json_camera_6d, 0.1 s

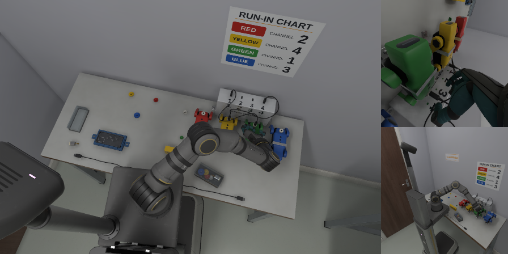R 283 4 1200, 45 -48 76, -87 -42 25, 27, tips 12 11 91, 13 66 91, 5 36 61. Base. Camera 1245, 0 -38 -92
{"arm": {"position": [0.283, 0.004, 1.200], "rotation": [-0.201, 0.771, 0.604, -0.872, -0.422, 0.249], "gripper": 0.027, "thumb": [0.012, 0.011, 0.091], "index": [0.013, 0.066, 0.091], "middle": [0.005, 0.036, 0.061]}, "base": [0.000, 0.000, 0.000]}

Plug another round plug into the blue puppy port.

{"arm": {"position": [0.275, 0.020, 1.152], "rotation": [-0.202, 0.772, 0.603, -0.873, -0.420, 0.246], "gripper": 0.018, "thumb": [0.014, 0.017, 0.090], "index": [0.014, 0.061, 0.091], "middle": [0.005, 0.036, 0.063]}, "base": [0.000, 0.000, 0.000]}
